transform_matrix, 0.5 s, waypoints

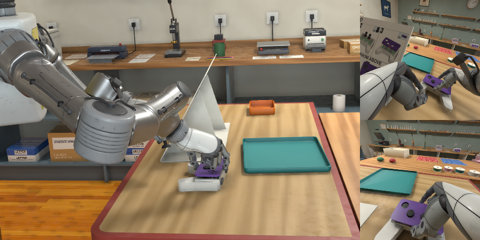R 551 -234 47, 24 43 -87, 86 -50 -1, 41, tips 12 11 134, 16 87 135, 7 48 68, -11 46 60. L 444 -136 112, 20 -66 -72, -96 -30 0, 5, tips 16 -35 134, 17 -65 135, 7 -49 68, -12 -46 60. Base. Camera 172 -1546 553, 21 94 -26, 97 -24 -6
right matrix: 0.442 0.863 0.242 0.551 0.750 -0.504 0.429 -0.234 0.492 -0.008 -0.870 0.047; gripper: 0.041; thumb: 0.012 0.011 0.134; index: 0.016 0.087 0.135; middle: 0.007 0.048 0.068; ring: -0.011 0.046 0.060
left matrix: 0.214 -0.955 0.203 0.444 -0.689 -0.295 -0.662 -0.136 0.693 0.001 -0.721 0.112; gripper: 0.005; thumb: 0.016 -0.035 0.134; index: 0.017 -0.065 0.135; middle: 0.007 -0.049 0.068; ring: -0.012 -0.046 0.060
base: 0.000 0.000 0.000

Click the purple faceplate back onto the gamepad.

right matrix: 0.442 0.863 0.243 0.551 0.749 -0.505 0.429 -0.235 0.493 -0.007 -0.870 0.037; gripper: 0.025; thumb: 0.011 0.032 0.131; index: 0.018 0.067 0.132; ring: -0.011 0.045 0.061
left matrix: 0.214 -0.955 0.203 0.444 -0.688 -0.295 -0.663 -0.136 0.693 0.002 -0.721 0.112; gripper: 0.000; thumb: 0.020 -0.048 0.130; index: 0.019 -0.053 0.132
